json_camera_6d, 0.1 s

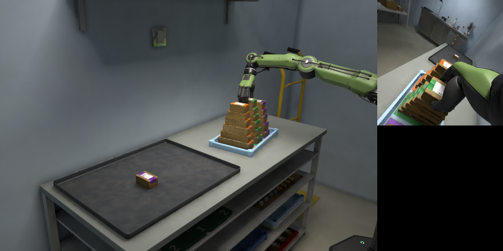R 309 -125 1713, 6 96 28, -53 26 -80, 45, tips 16 15 124, 21 76 125, 4 75 125, -12 75 121. Base. Camera 1438, 2 -94 -34
{"arm": {"position": [0.309, -0.125, 1.713], "rotation": [0.844, 0.103, -0.526, -0.533, 0.264, -0.804], "gripper": 0.045, "thumb": [0.016, 0.015, 0.124], "index": [0.021, 0.076, 0.125], "middle": [0.004, 0.075, 0.125], "ring": [-0.012, 0.075, 0.121]}, "base": [0.000, 0.000, 0.000]}

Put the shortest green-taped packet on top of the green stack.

{"arm": {"position": [0.309, -0.125, 1.713], "rotation": [0.844, 0.104, -0.526, -0.534, 0.263, -0.803], "gripper": 0.030, "thumb": [0.016, 0.032, 0.121], "index": [0.021, 0.066, 0.123], "middle": [0.005, 0.069, 0.123], "ring": [-0.012, 0.073, 0.121]}, "base": [0.000, 0.000, 0.000]}
